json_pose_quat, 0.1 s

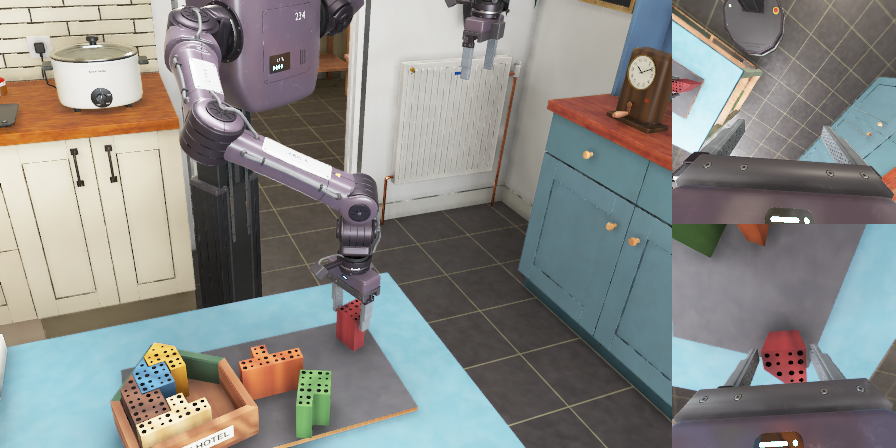R 499 -211 87, -1 0 -100, -98 18 0, 72. L 466 303 495, 0 0 -100, 0 100 0, 110. Camera 1060 -1016 869, -52 69 -50, 79 62 3
{"right": {"position": [0.499, -0.211, 0.087], "rotation": [0.003, 0.638, -0.770, -0.001], "gripper": 0.072}, "left": {"position": [0.466, 0.303, 0.495], "rotation": [0.001, 0.000, -1.000, 0.001], "gripper": 0.110}}

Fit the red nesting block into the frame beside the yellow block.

{"right": {"position": [0.498, -0.211, 0.086], "rotation": [0.001, 0.639, -0.770, 0.000], "gripper": 0.046}, "left": {"rotation": [0.001, 0.000, -1.000, 0.000]}}
